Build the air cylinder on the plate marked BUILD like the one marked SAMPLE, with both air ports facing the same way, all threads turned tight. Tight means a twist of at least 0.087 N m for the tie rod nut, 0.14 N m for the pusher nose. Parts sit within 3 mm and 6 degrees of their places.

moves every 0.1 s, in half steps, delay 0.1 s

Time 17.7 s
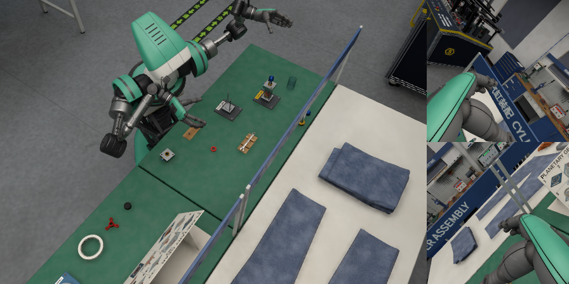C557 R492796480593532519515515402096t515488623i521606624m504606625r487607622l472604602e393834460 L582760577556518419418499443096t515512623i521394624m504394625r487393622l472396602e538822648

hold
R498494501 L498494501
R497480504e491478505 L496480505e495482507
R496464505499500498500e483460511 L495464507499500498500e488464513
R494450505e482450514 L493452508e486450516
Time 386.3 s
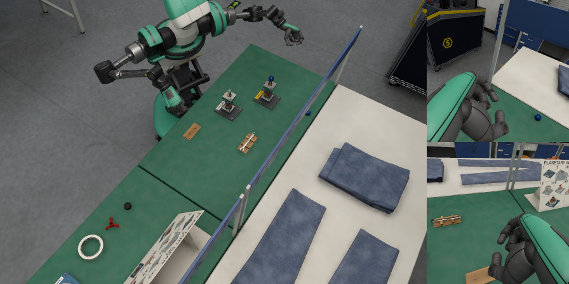C557 R472836519544589516535499406006t517532606i518562608m507543574r491540566l478539559e369826565 L618827620517567428403500477007t518469607i518437608m506457574r490459566l479461560e571847716

R552510527494466510500
R550510528494466510500
R550508528493466508500
R552510527493466508500
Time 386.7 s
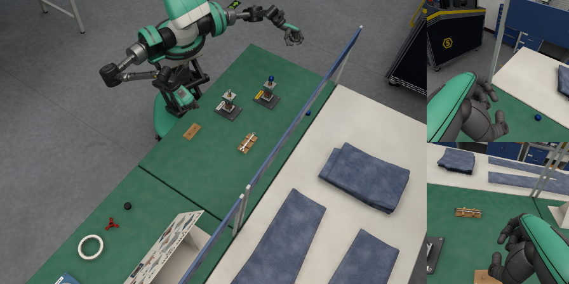C557 R485838526530593522562499421006t517532606i518562608m507543574r491540566l478539559e381825557 L618827620517567428403500477007t518469607i518437608m506457574r490459566l479461560e572847716

R553510529493466508500
R550510528490466507500
R550510528490466507500
R551510530489466505500e550490484
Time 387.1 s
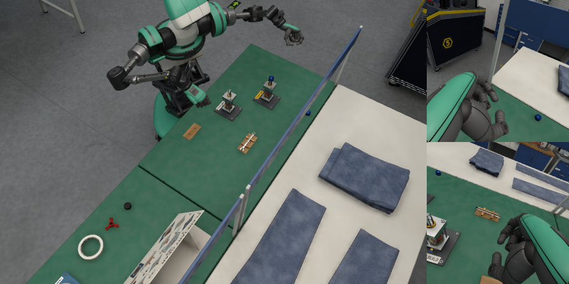C557 R494840531519595523578499437006t517532606i518562608m507543574r491540566l478539559e389825553 L618827620517567428403500477007t518469607i518437608m506457574r490459566l479461560e572847716

R551510530488466504500
R549508531488466504500
R549512531488466504500
R551510530487466502500
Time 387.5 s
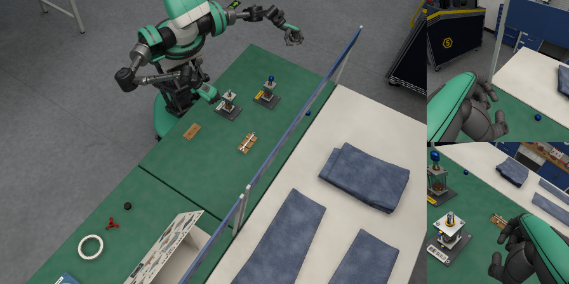C557 R505843538510598519592499460006t517532606i518562608m507543574r491540566l478539559e400824550 L618827620517567428403500477007t518469607i518437608m506457574r490459566l479461560e571847716

R551510530489466501500
R548510529489466501500
R548510529487466502500
R549510531487466502500e555496499
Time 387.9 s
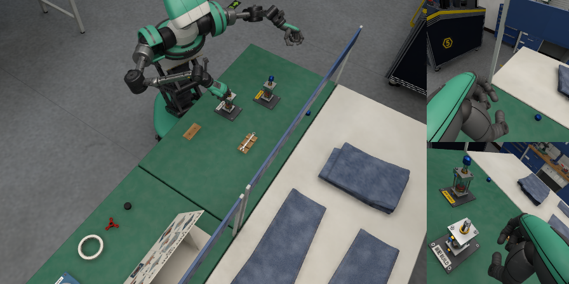C557 R516845544504599512599498485006t517532606i518562608m507543574r491540566l478539559e411824548 L618827620517567428403500477007t518469607i518437608m506457574r490459566l479461560e571847716

R547510530489468501500e552494501
R540508527489472501500
R535506520491476500500
R526504516493482499500
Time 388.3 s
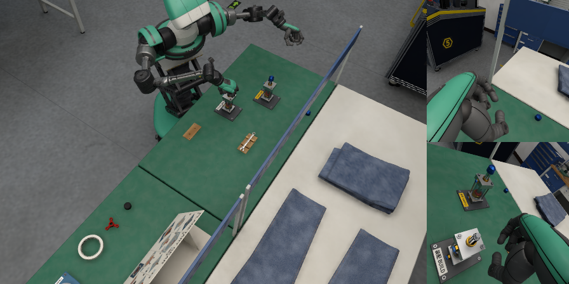C557 R527847550500600503599500512006t517532606i518562608m507543574r491540566l478539559e425824548 L618827620517567428403500477007t518469607i518437608m506457574r490459566l479461560e572847716

R517504512496488500500
hold
R501500502500498500500
hold
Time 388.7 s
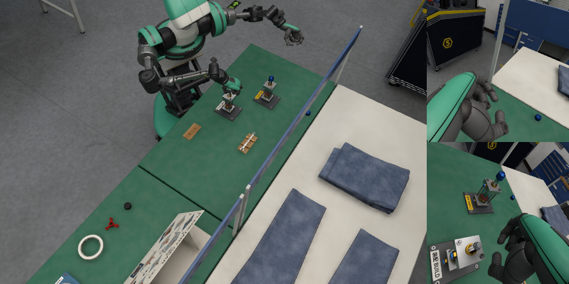C557 R531848552500600500598500520006t517532606i518562608m507543574r491540566l478539559e428824549 L618827620517567428403500477007t518469607i518437608m506457574r490459566l479461560e572847716

R500498500
R500500500
R497512499
R495526496
R495534496
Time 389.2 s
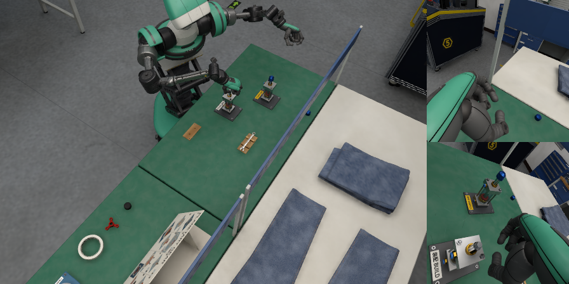C557 R530849552500600500598500520006t517532606i518562608m507543574r491540566l478539559e428824549 L618827620517567428403500477007t518469607i518437608m506457574r490459566l479461560e572847716

R497534499
R498534501
R500532500
R500526500
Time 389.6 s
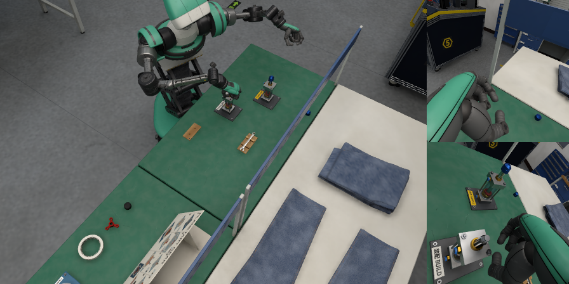C557 R530858551500600500598500520006t517532606i518562608m507543574r491540566l478539559e426829548 L618827620517567428403500477007t518469607i518437608m506457574r490459566l479461560e572847716

R500520500
R498510501
hold
hold
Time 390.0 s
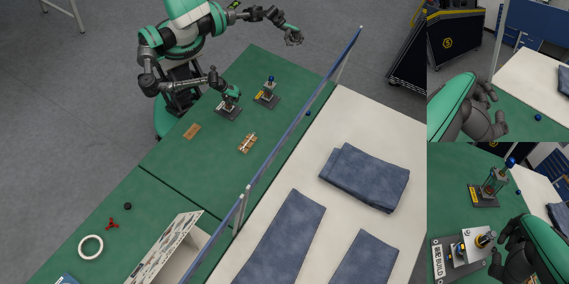C557 R530861551500600500598500520006t517532606i518562608m507543574r491540566l478539559e425830548 L618827620517567428403500477007t518469607i518437608m506457574r490459566l479461560e572847716

R500500500502500499500
Re498494501
hold
hold
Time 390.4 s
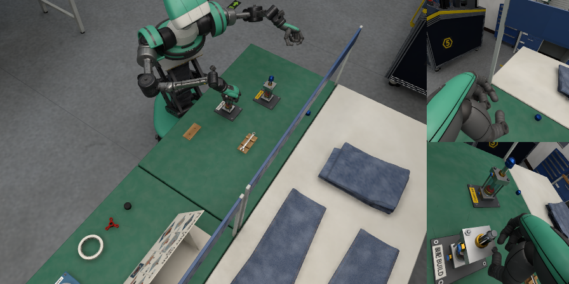C557 R530861551500600501598500520006t517532606i518562608m507543574r491540566l478539559e425829548 L618827620517567428403500477007t518469607i518437608m506457574r490459566l479461560e571847716

R500506500
R502512499498498501500
hold
hold
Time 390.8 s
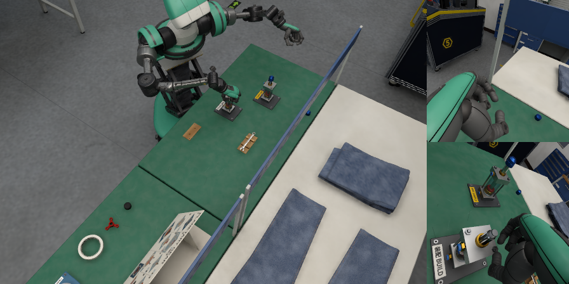C557 R530863551500600500598500520006t517532606i518562608m507543574r491540566l478539559e425830548 L618827620517567428403500477007t518469607i518437608m506457574r490459566l479461560e571847716

hold
hold
R498500501
R498498501500492500500
R500492500499478498500
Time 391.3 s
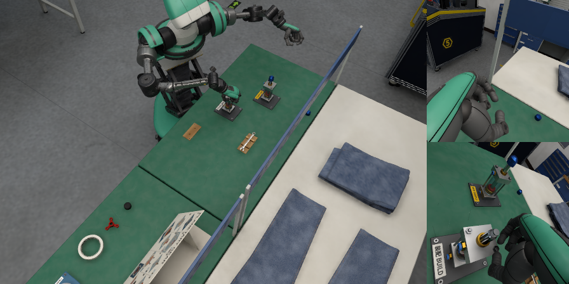C557 R530863551500600500597500523006t517532606i518562608m507543574r491540566l478539559e425830548 L618827620517567428403500477007t518469607i518437608m506457574r490459566l479461560e571847716

R501490502499464498500
R501496502500456500500
R501502502501454502500
R500506500500458500500
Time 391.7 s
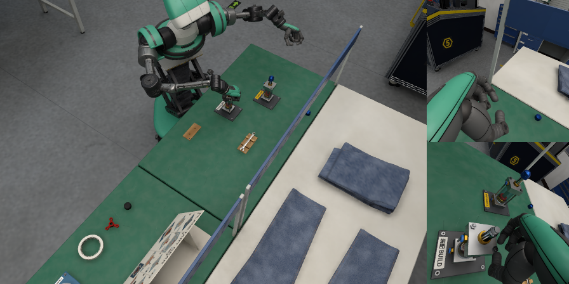C557 R530862551500600500586500551006t517532606i518562608m507543574r491540566l478539559e431832549 L618827620517567428403500477007t518469607i518437608m506457574r490459566l479461560e571847716

R500506500500470500500
R500504500500486500500
hold
hold
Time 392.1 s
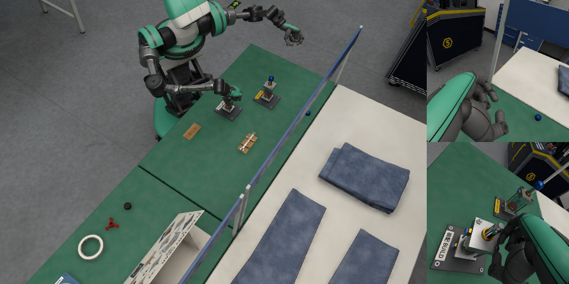C557 R530863551500600500578500563006t517532606i518562608m507543574r491540566l478539559e434833550 L618827620517567428403500477007t518469607i518437608m506457574r490459566l479461560e571847716

hold
Rt501504501i501495500
hold
Ri501495500
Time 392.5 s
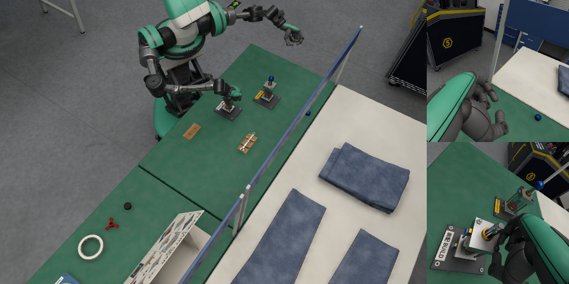C557 R530863551500600500578500562002t517534607i519559608m507543574r491540566l478539559e434833550 L618827620517567428403500477007t518469607i518437608m506457574r490459566l479461560e571847716

Rt500502500i500495500
Ri500497500
Rt500498499i500499499
Rt501501497i501496497m500500499r500500499
Rt501503498i501495497m500500498l501500499
Rm500500497r499500498l501500498
R497502499t500504499i501494498
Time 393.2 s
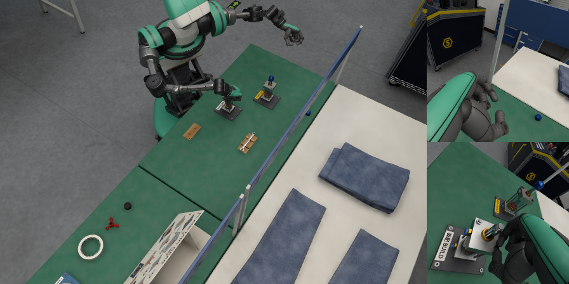C557 R530863552500600500578500562000t518536605i519556608m507544572r490540564l479539558e434833550 L618827620517567428403500477007t518469607i518437608m506457574r490459566l479461560e571847716

R497504499i501494497m500500498r500501498
R496506497t500505498i501493496l500500499
Ri501492496m500500498r500501498
hold
R496506497t501506497i502491495l500501499
hold
Rt501508497i502490495m500500499r500500499l500500499
R496506497500504500500
R496506497500510500500t501509496i502489494r500500499l500500499
